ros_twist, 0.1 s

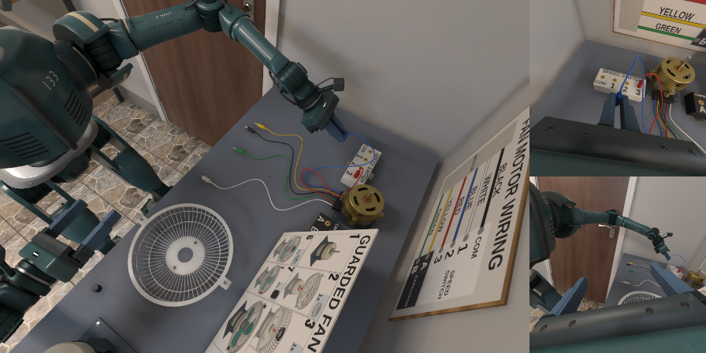R 364 -92 186, -10 99 -7, 90 12 41, 110. L 686 418 108, 77 10 -63, 5 -99 -10, 10. Base. Camera 738 -115 687, -24 46 -86, 85 52 4

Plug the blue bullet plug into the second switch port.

right_twist: {linear: {x: 0.000, y: 0.000, z: 0.000}, angular: {x: 0.00, y: 0.00, z: 0.00}}
right_gripper: {position: 0.110}
left_twist: {linear: {x: 0.151, y: -0.008, z: -0.042}, angular: {x: -0.25, y: -0.64, z: 0.18}}
left_gripper: {position: 0.000}
cmd_vel: {linear: {x: 0.000, y: 0.000}, angular: {z: 0.00}}
